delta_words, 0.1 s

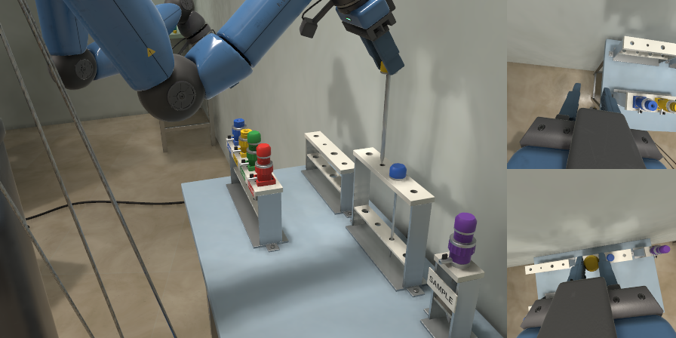R 224 204 840, 51 85 14, 25 1 -97, 28. L -74 338 1276, 51 85 8, 17 -1 -99, 41. Base. Camera 584, -2 43 90, 100 4 0

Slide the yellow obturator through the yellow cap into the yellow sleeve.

R left 12 up 13 away 10 ccw 2 close 27 B500500500
